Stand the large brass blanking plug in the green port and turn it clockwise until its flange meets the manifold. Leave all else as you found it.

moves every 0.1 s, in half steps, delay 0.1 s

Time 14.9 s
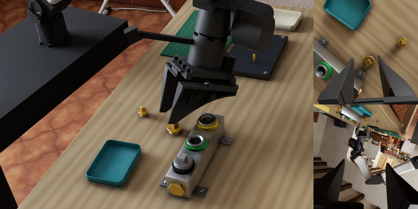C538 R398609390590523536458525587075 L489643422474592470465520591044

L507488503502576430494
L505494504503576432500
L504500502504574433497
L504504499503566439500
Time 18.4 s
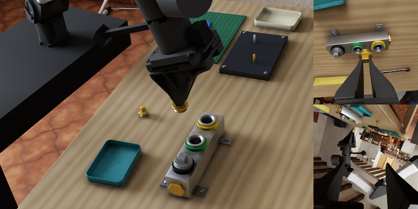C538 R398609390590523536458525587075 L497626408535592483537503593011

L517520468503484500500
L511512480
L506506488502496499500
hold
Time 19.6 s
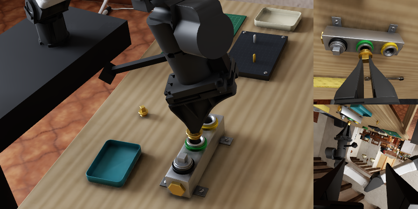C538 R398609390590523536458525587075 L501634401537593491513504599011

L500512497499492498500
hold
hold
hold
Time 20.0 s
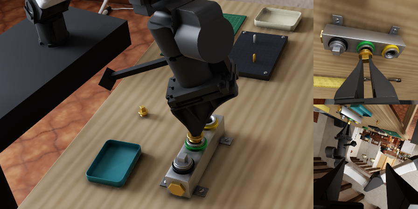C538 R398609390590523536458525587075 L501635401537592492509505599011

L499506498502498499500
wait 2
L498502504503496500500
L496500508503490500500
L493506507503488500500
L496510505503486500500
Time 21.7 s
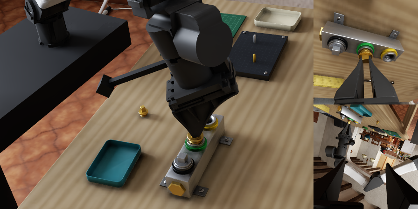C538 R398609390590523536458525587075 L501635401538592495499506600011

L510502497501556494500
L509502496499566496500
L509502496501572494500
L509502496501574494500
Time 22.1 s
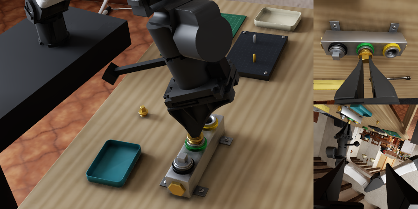C538 R398609390590524536458525587075 L501635402536592486528504596011

L509502496499574496500
L509504496499576496500
L509506496499576496500
L508512494502574496500
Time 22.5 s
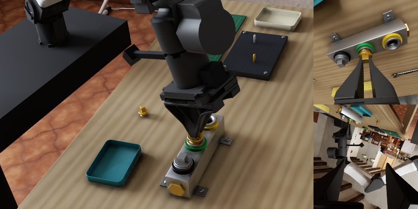C538 R398609390590524536458525587075 L501635401528592473567501574011

L507518495503574498500
L508518497503574498500
L509516496502576499500
L510516497502572499500
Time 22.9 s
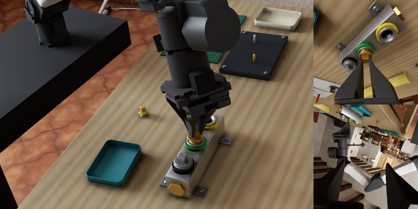C538 R398609390590524536458525587075 L500636402517593466590499543011

L509516496502568499500
L512512496502558499500
L512508496500544500500
L512508496500526500500
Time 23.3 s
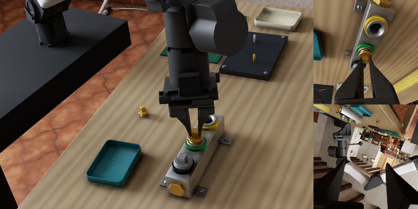C538 R398609390590524536458525587075 L500636402501593464600498498011

hold
hold
L512508496497500500521
hold
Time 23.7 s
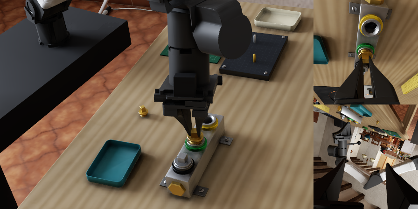C538 R398609390590523536458525587075 L500636402497594465599498487011

L512508496
hold
L508506497499498498500
L501498494498484497500
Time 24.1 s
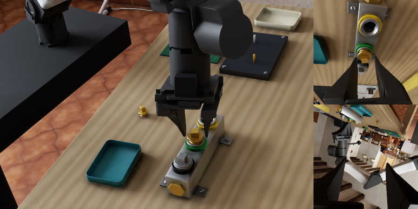C538 R398609390590523536458525587075 L500636401497593464599498487032

L494490492498464497500
L495484496496436498500
L497478495494416499500
L500474493490400500500
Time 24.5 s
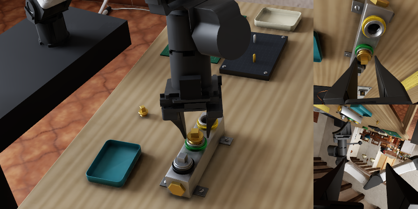C538 R398609390590523536458525587075 L500636401504593465600498504032

L501476492487392499500
L504476495487388499500
L503480498490388500495
L504494499494390502500
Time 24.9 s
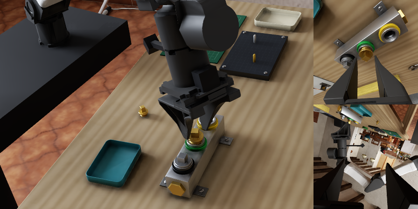C538 R398609390590523536458525587075 L500634401521592468584500555032

L504506502497396502495
L504508499497412502500
L504508495498432501500
L500510497500460500500
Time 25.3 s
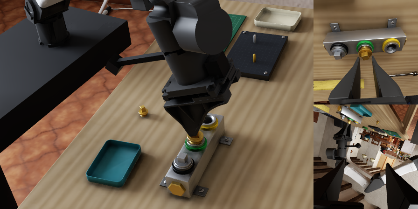C538 R398609390590523536458525587075 L500634401535592484535503594022

L499510498503480500500
hold
hold
L500510497503500500503
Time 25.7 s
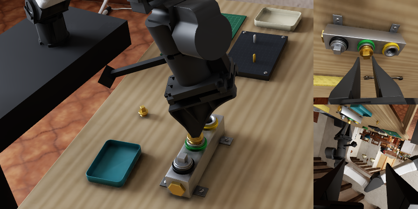C538 R398609390590523536458525587075 L501634401538592491512505599022

L502512496500500500506
L502510499
L502510499
L500510503500500500500
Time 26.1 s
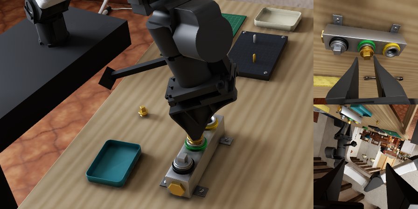C538 R398609390590523536458525587075 L501634401538592491512505599028

L499510506501500502472
hold
L498504501498500501500
hold
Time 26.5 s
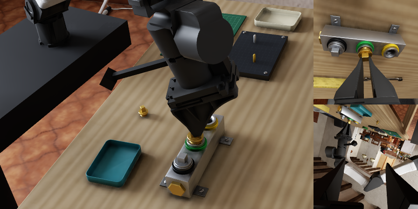C538 R398609390590524536458525587075 L502635401538592492512504599011

L499504498497502500500
L500504497497518500500
L502504499499538498500
L500506497500564497500
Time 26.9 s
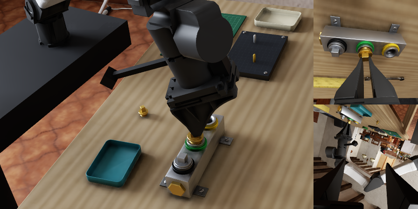C538 R398609390590523536458525587075 L502635401538592489517504598011

L500506497502584496500
L499506496502602496500
L498508497504610495500
L497514500505614497500
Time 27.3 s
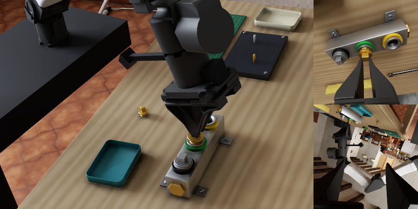C538 R398609390590524536458525587075 L501635401530592474563502578011

L497520500506614498500
L498522501506612498500
L498520501507606500500
L500516500507588500500
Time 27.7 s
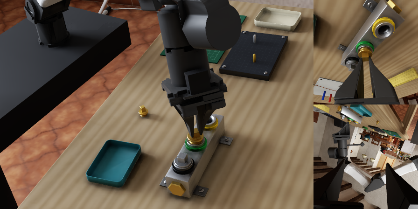C538 R398609390590524536458525587075 L500635401511592462597498522011

L500510500504568499521
L502508499503542500500
hold
hold
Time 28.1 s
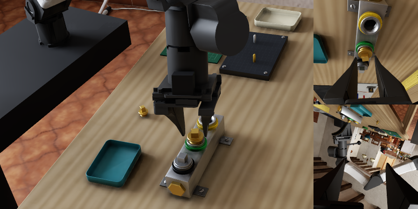C538 R398609390590524536458525587075 L500635401498593463599497486032

L503504500501500502500
L500494497497484500500
L498486494494464499500
L499484496494436499500
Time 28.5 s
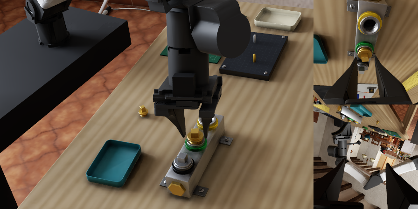C538 R398609390590523536458525587075 L500636400498593463599497488032

L500482500494414502500
L500480497491398501500
L502482496491390501500
L500492497494386502500
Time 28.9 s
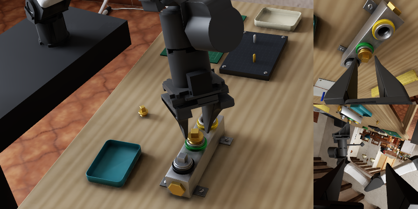C538 R398609390590523536458525587075 L500635401516592465592499538032

L503502500495386503495
L503506500496388501500
L502506503497394502495
L502508503497410502500
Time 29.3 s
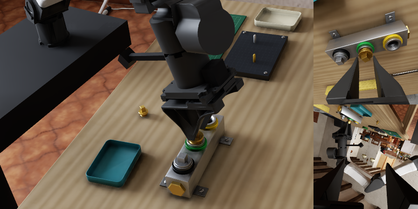C538 R398609390590523536458525587075 L500635401533592479549502587022

L503510500498432501478
L502512499500458500500
hold
hold
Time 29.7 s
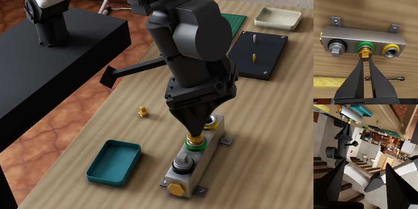C538 R398609390590523536458525587075 L501635401538592490514505599011

L500510500503500500500
L503508498502516499500
L505504497500536497500
L504504495502564496500
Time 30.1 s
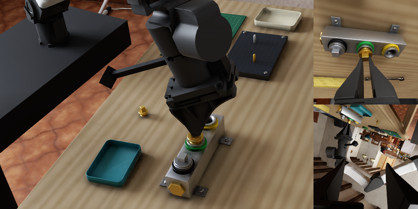C538 R398609390590523536458525587075 L501635401538592489517505598011

L502506496502586496500
L502506496501602494500
L499508496501610494500
L500516497505614497500
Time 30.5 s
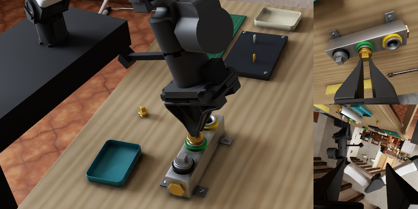C538 R398609390590524536458525587075 L501635401532592476556502583011

L499524498506614498500
L499524498506612498500
L499522498507604500500
L502518499506588501500
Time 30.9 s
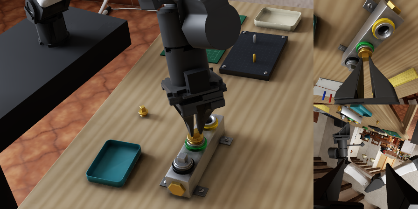C538 R398609390590524536458525587075 L500635401511592463597498522011

L502512499503568500521
L502510499503542500500
hold
L504506499
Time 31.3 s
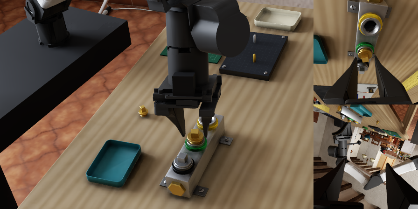C538 R398609390590523536458525587075 L500636401497593464599497485032

L503500498498500501500
L501492494496484501500
L497484492494464499500
L498480494494436499500
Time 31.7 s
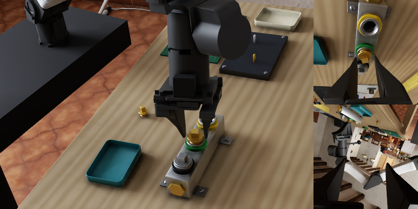C538 R398609390590523536458525587075 L500636401497593464599497486032

L499478498493414500500
L499480496491398501500
L499484496491390501500
L500494497494386502500
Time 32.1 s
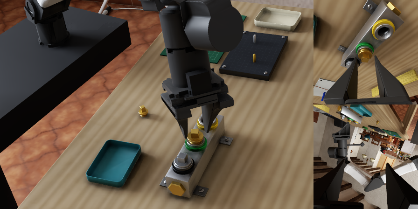C538 R398609390590523536458525587075 L500635401515592465593499538032

L503504500495386503495
L504506502496388501500
L504510502497394502495
L503510500497412502500
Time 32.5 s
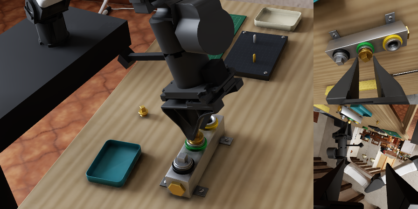C538 R398609390590523536458525587075 L500635401533592479549502587022

L503510498498432501500
L502510499500458500500
hold
hold
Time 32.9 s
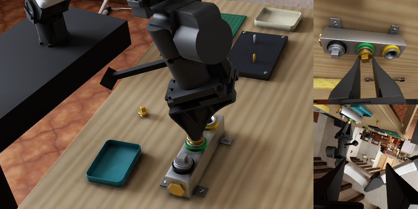C538 R398609390590523536458525587075 L501636401538592491514504599022

L499506498503498500500
hold
L499506498503498500478
hold
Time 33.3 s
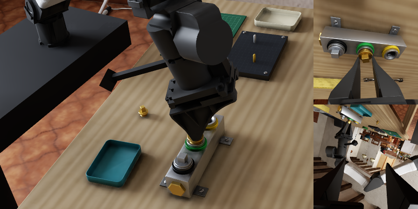C538 R398609390590523536458525587075 L501636401538592491512505599018

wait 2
L500506500502502499500
L504504499500518497500
L509502499500538497500
L505502497499564496500
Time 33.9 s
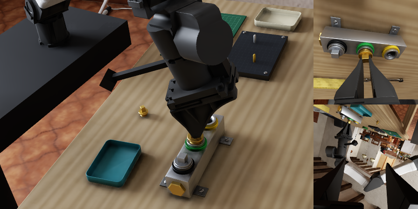C538 R398609390590524536458525587075 L501636401538592491514504599011

L504502495501586494500
L504502495501602494500
L502504496501610494500
L501510494502614496500
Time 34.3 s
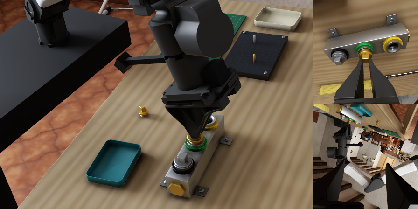C538 R398609390590524536458525587075 L501636401532592476556502583011

L499518496505616497500
L499518496506612498500
L499516496506604498500
L501512494504588499500
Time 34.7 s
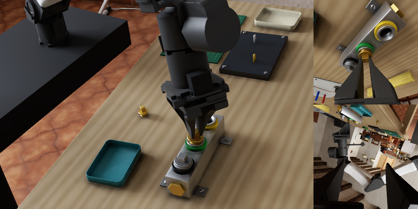C538 R398609390590524536458525587075 L500636401513592464596498529011

L502506496502568499521
L504504495500542500500
hold
hold
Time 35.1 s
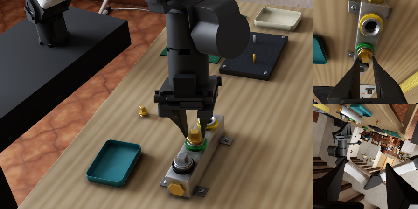C538 R398609390590523536458525587075 L500636401498593464599497486032

L503502498498498501500
L499494496497484500500
L497488492494464499500
L498484497494436499500
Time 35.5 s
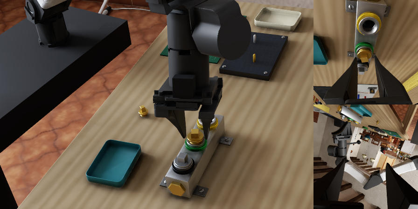C538 R398609390590523536458525587075 L500636400497593463599497484032

L497482500494414502500
L499480498491400501500
L502482496491390501500
L503490498492386503500
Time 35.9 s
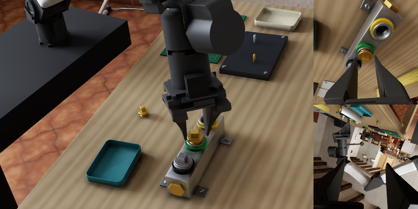C538 R398609390590523536458525587075 L500636401513592464595499530032

L503496500495384503495
L503502500496388501500
L501504502496394501495
L503506500496410501500
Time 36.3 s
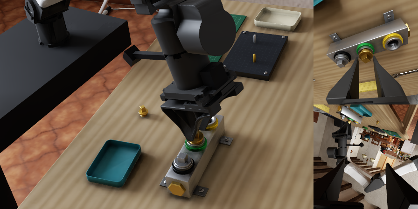C538 R398609390590523536458525587075 L500636401531592477556502583027

L503508498498430501478
L502510499501458502500
hold
hold
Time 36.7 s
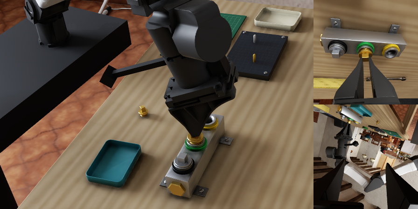C538 R398609390590523536458525587075 L501635401538592490515504599011

L499510498502500499500
L503506500502516499500
L507504500500536497500
L506506498499564496500
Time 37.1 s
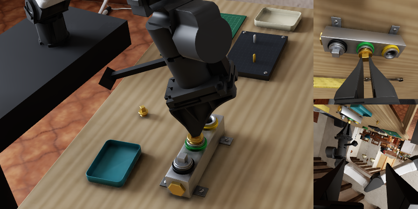C538 R398609390590524536458525587075 L501635401538592490514504599011

L503506498499586496500
L502506496501602494500
L502508496504610495500
L500514497505614497500
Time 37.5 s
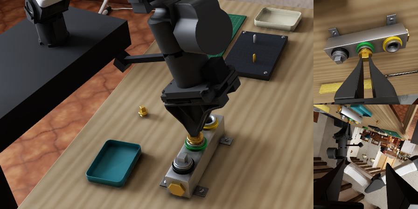C538 R398609390590524536458525587075 L501635401532592476556502583011

L500522497506616498500
L500522497506612498500
L500522497506606498500
L500516497504590499500
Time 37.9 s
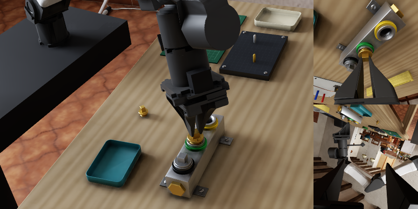C538 R398609390590523536458525587075 L500635401513592464595498530011

L502512496503570500521
L502510496503542500500
hold
hold
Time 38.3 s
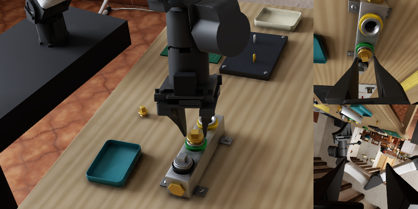C538 R398609390590523536458525587075 L500636401498593464599497486032

L502502496498500501500
L500494493496484501500
L496488491494464499500
L497486492493436500500
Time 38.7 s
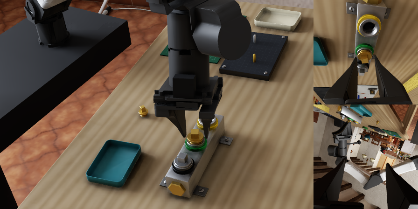C538 R398609390590523536458525587075 L500636401498593464599497486032

L496484498493416500500
L499482496491400501500
L501482494491390501500
L502492496494386502500
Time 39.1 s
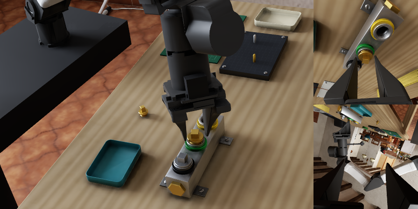C538 R398609390590523536458525587075 L500636401513593464595499530032

L503502500495386503495
L502506503497388502500
L502508503497394502495
L501508502498412501500
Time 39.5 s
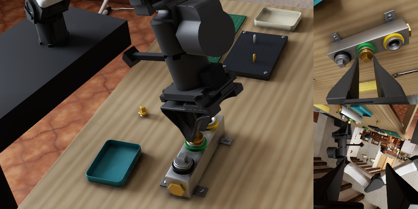C538 R398609390590523536458525587075 L500636401531592477556502583027

L502508499497430500500
L500510500500458500500
L500508500
hold
